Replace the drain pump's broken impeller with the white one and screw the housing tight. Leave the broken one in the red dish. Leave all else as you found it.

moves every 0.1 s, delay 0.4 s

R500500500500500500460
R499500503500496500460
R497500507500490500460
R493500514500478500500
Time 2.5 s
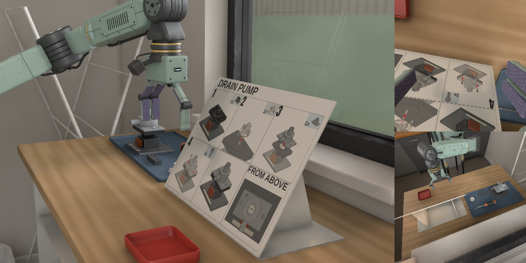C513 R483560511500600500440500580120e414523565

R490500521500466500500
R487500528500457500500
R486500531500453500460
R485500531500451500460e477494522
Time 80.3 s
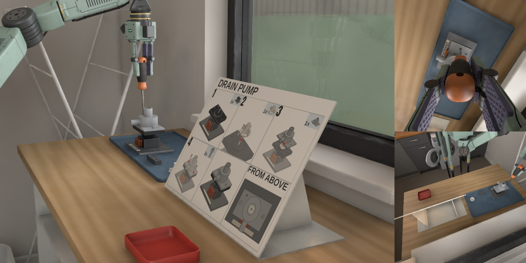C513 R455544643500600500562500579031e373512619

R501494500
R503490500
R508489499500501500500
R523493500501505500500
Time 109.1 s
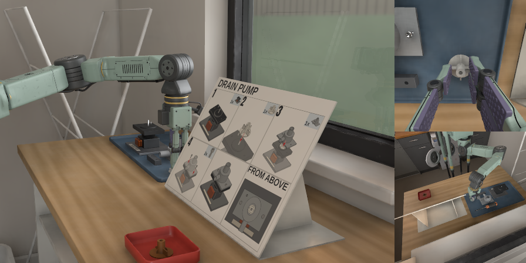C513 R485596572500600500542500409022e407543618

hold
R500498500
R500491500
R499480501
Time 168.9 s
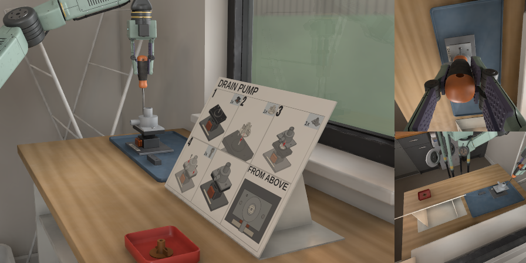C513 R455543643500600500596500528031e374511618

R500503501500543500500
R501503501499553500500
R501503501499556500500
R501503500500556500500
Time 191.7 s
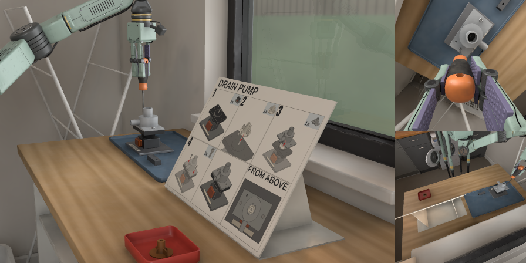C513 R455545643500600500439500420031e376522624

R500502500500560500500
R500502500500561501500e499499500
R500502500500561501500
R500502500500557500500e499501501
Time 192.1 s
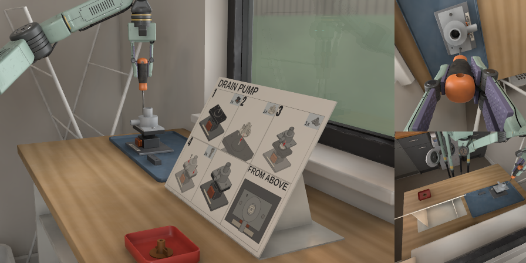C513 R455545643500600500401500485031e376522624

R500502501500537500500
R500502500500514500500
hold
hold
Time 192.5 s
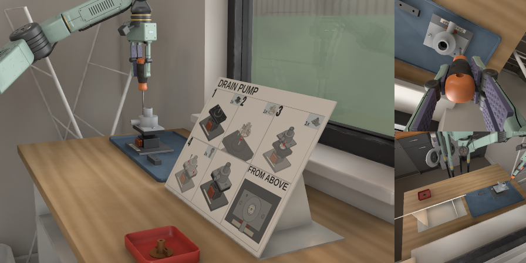C513 R455545643500600500433500574031e376522624

R501499501499495500500
R501497501499487500500
R500496500500469500500
R500497499501451500500
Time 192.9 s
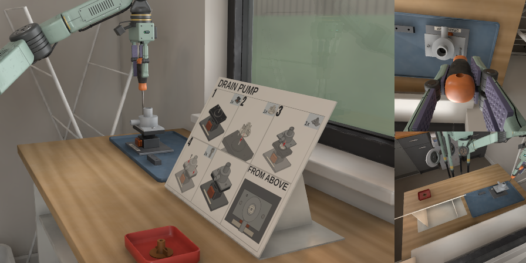C513 R455545643500600501451500587031e376523624

R500499500500443500500
R500500500500441500500
R500499500500439499500
R501499500500439499500
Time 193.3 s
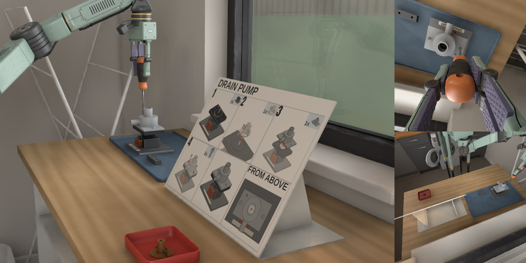C513 R455544643500600500426500567031e376521623

R500500501500440500500
R500500501500439500500
R500500500500440500500
R500499500500441499500
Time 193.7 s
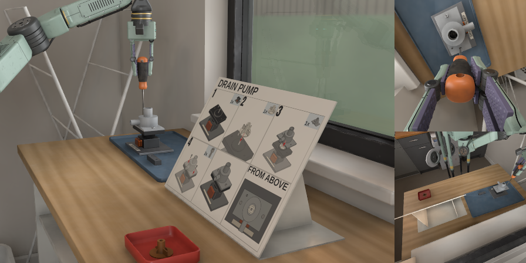C513 R455544643500600500401500487031e375518622

R500499501500439499500
R499499501500440500500e499496497
R499500500500440500500
R500501500500441500500e500502501
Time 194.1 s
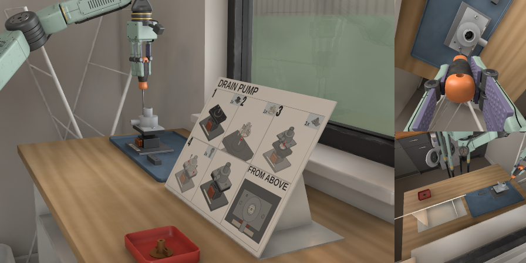C513 R455544643500600500438500422031e374514620

R500499500500440500500
R500500500500440500500e499503501
R499500500500440500500
R499500500500440500500e499499500
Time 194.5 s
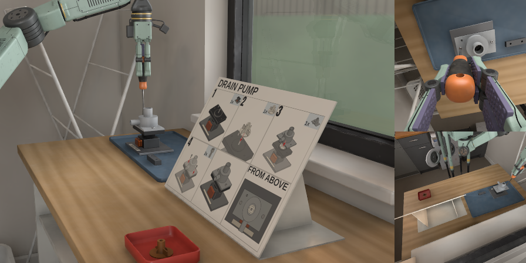C513 R455544643500600500531500405031e373512619

R499499500500440500500e500502501
R500499499500439500500
R500500500500440500500e500502501
R500500500500444500500
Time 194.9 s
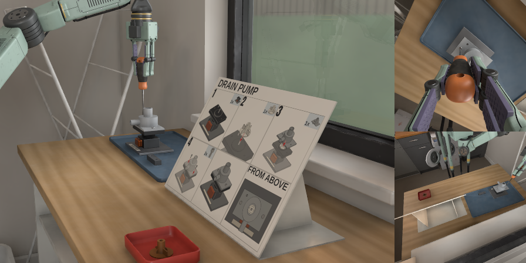C513 R455544643500600500589500454031e373512619

R500504500500468500500
R500505500500498500500
R500504499500525500500
R500502500500544500500
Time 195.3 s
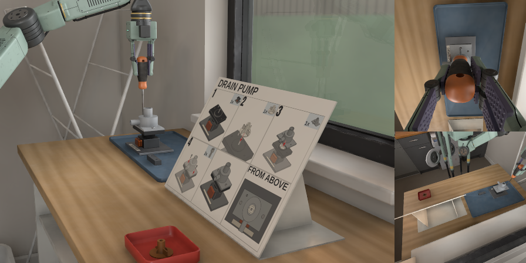C513 R455544643500600500588500548031e373512619

R500502501500553500500
R500502501499554500500
R500502501499554500500
R501502500500555500500
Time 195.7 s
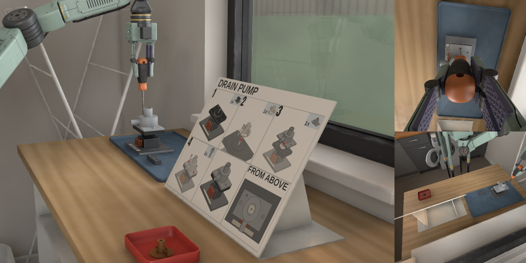C513 R455545643500600501591500542031e373512619

R501502500500554501500
R501502500500555501500
R500502500499555500500
R500502500499554500500
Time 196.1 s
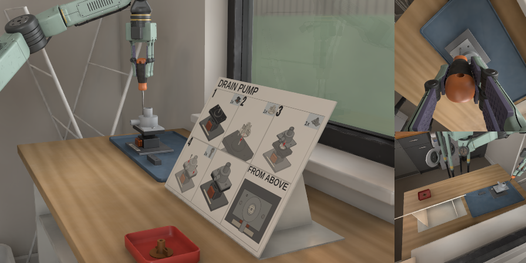C513 R455545643500600500597500475031e374516621

R500502500500555500500
R501502500500555501500
R500502500500556501500
R500502500500554501500
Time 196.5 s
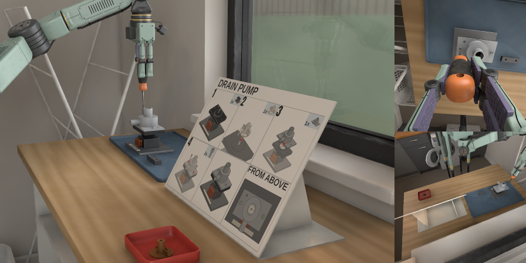C513 R455545643500600500551500414031e375520623

R500502500499554500500e498497499
R500502500499554501500
R500502500500545500500
R500502500500538501500
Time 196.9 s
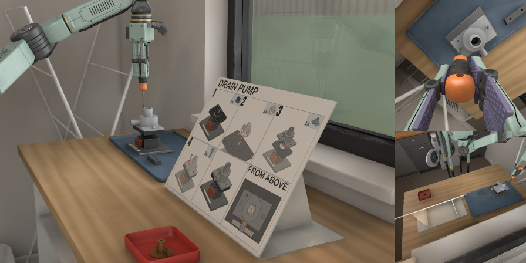C513 R455545643500600501466501406031e376523624

R500502500500534500500
R500502500500533500500e499499500
R500502500500534500500e497494498
R500502500500531501500
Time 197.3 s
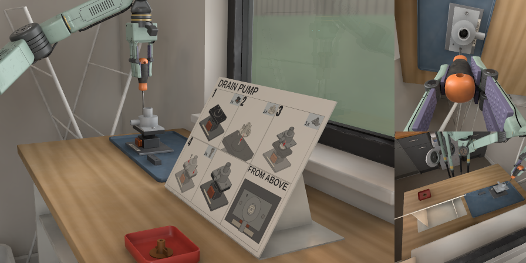C513 R455545643500600500414500449031e376522624

R501502500500521501500
hold
hold
hold
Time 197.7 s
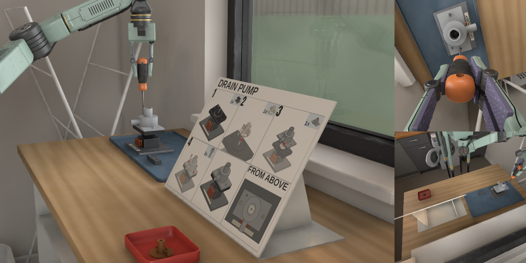C513 R455545643501600500400501494031e375522624

R500502500500515500500
R499502500500529500500
R499502500500535500500
R500502500500535500500
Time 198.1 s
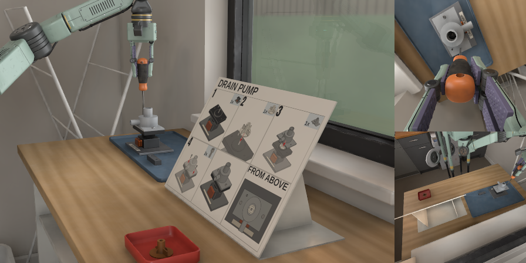C513 R455545643500600500400500505031e376522624

R500502500500536501500e498495498
R500502500500534501500
R500502500500523500500
hold
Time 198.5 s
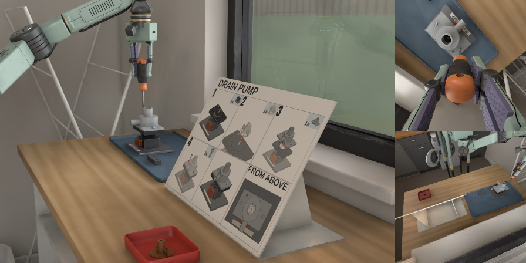C513 R455545643500600500408500539031e376523624

hold
hold
R500502500500498500500
R500502500500493500500
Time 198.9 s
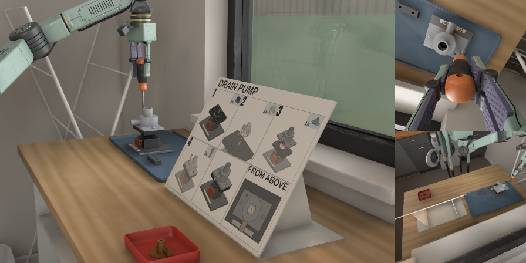C513 R455545643500600500427500569031e375522624

R500497500500493500500
R501492500
R501489500500502501500
R503489499
R513493501500488500500
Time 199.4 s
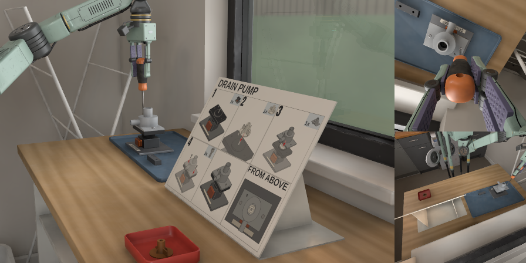C513 R455545643501600500426500567031e375522624

R523496501500469500500
R528499499501457500500
R528499497501453500500
R525499491501451499500
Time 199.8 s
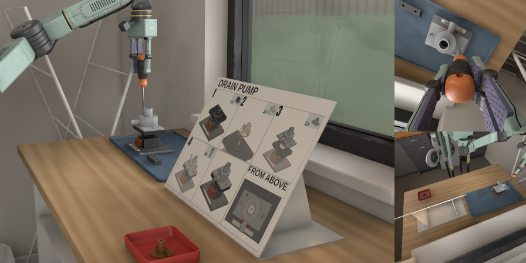C513 R455542643500600500424500565031e377520622

R522499485501451499500
R519500479501451499500
R517500476500451499500
R517500474500450499500
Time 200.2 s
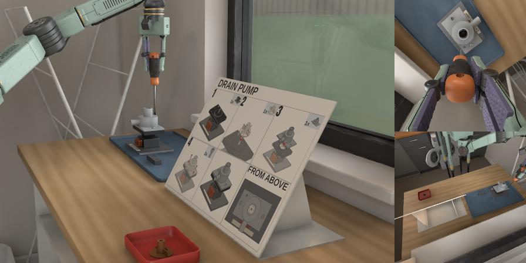C513 R465540643499600500403499525031e389518617

R517499474500451500500
R517500474499451500500
R517500475499450499500
R516500475500451499500e510491488
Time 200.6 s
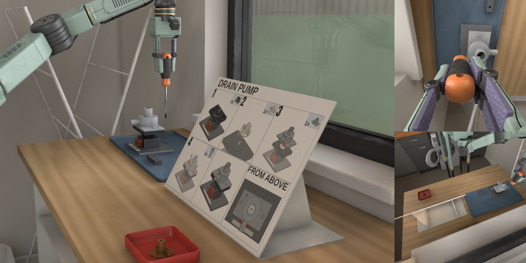C513 R475540635500600500415500447031e395516614

R516499475500451500500
R516499475500451500500
R516500475500451500500
R516500474500451499500
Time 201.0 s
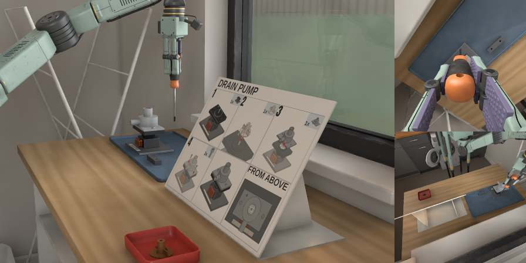C513 R482540624500600500471500404031e400514609

R516500475500451499500
R515503476497452500500
R514509478494454501500
R511519481489459501500e507516507
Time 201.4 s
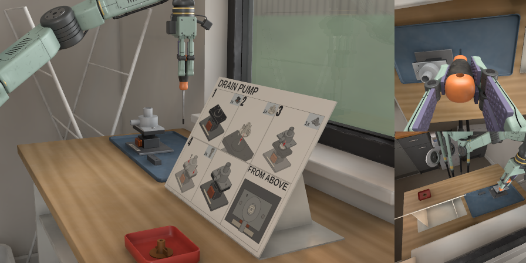C513 R488540615500600500532500405031e405511603

R508524484486465501500e500520516
R503518492489479501500
hold
hold
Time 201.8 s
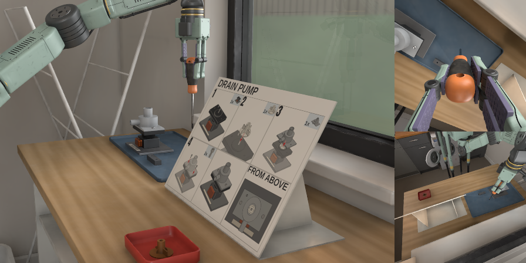C513 R496542604500600496590498456031e410510599

hold
hold
R500500500
R502507497496492500500
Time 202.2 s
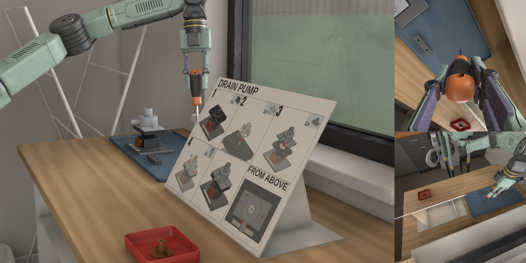C513 R498549599502598483599495488031e410516603

R504521491488480500500
R505531488482471500500
R505533488481469500500e480529531
R504526489483474500500e481529527
R503518492488482499500
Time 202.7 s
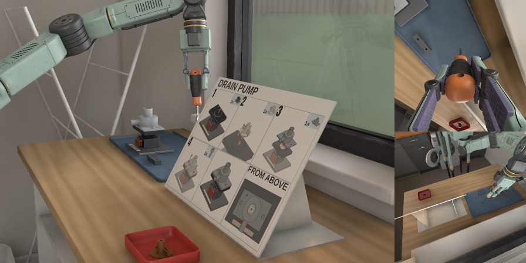C513 R498549599503598482599495489031e410516604

R502514497492490499500
R499515502494496499500
R497516506
R496512509501500500500
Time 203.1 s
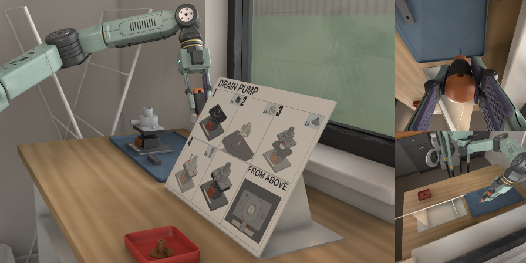C513 R500561594514592463596498529031e403527615

R495509510505500502500
R495512513508500503500
R494514514508500504500
R494516514509500504500
